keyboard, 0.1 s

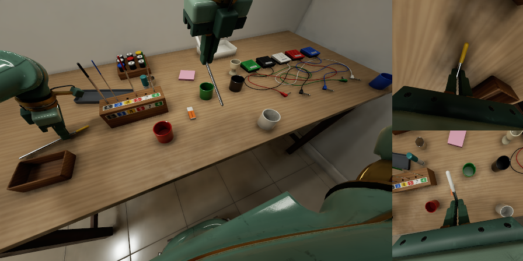R 26 162 335, -11 96 24, 92 1 40, 6. L -441 367 240, -20 96 -17, 63 -1 -78, 7. Base. Camera 1190, 0 82 57, 100 0 0

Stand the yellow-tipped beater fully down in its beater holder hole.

R> x5 L> a1 r20 w1 i2 q1 l1 x6
